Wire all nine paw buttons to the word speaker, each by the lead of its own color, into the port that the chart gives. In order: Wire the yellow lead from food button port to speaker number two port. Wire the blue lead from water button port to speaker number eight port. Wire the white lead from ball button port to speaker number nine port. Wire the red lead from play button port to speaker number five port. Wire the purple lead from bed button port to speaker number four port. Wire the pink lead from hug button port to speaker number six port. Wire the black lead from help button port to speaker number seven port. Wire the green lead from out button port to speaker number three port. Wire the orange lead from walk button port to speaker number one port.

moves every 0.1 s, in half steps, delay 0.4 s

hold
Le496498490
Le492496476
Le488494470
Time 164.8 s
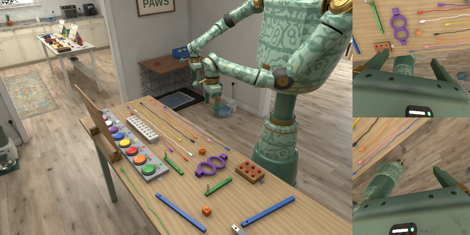C530 R520644617499600500474499597110e579558647 L531634499499600500473500596110e599590473

L502498498
hold
R502498500
hold
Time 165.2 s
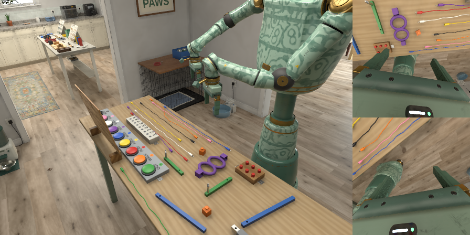C530 R520644617499600500474499597110e579558647 L531634499499600500473500596110e598590470

L500500500
hold
B500499501
B500495502
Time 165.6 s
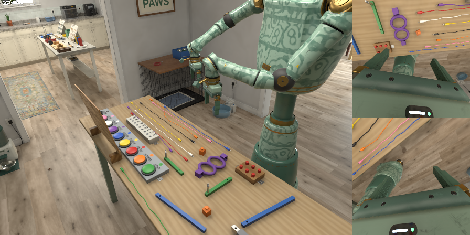C530 R520644617499600500474499597110e579558647 L532634499499600500473500596110e597589468

B501491503
B502487505
B502483507
B502479508
B502476509
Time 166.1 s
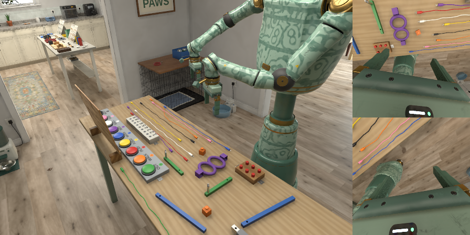C530 R520644617499600501474499596110e578558648 L531634499499600500473500596110e597589469

B503472511
B504468513
B504465514
B504463515
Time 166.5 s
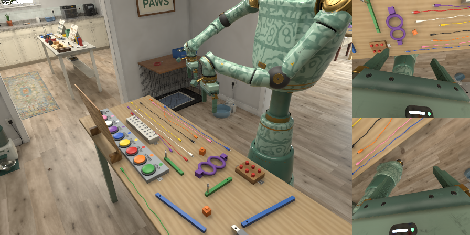C530 R515644623499600501471499596110e573558653 L529634505499600500471500596110e595589475

B504460516
B504457517
B505455517
B505454518
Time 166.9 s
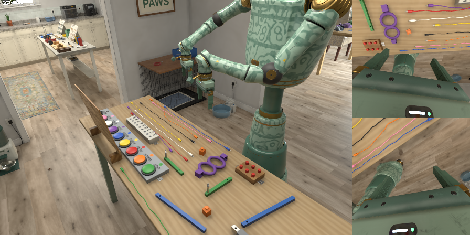C530 R505644631499600500468499595110e563558664 L524634514499600500467500594110e592589486

B505452519
B506451519
B506451519
B505451519
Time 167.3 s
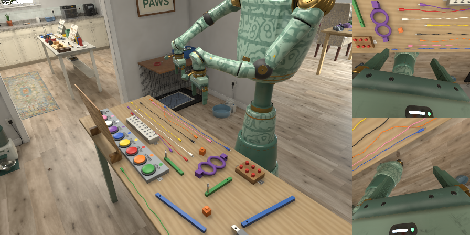C530 R491644644499600500462499593110e546558681 L517634528499600500461500592110e586589506

B505450520
B506451520
B506452519
B505453518
